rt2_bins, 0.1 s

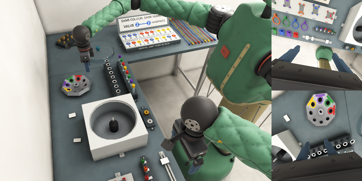R 826 -314 208, 0 0 -100, -17 -99 0, 48. L 609 377 350, 0 0 -100, 0 -100 0, 110. Base. Camera 853 607 947, -23 -65 -73, -95 31 2

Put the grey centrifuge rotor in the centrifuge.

0 140 117 120 128 128 126 144 128 128 128 128 128 128 0 128 128 128
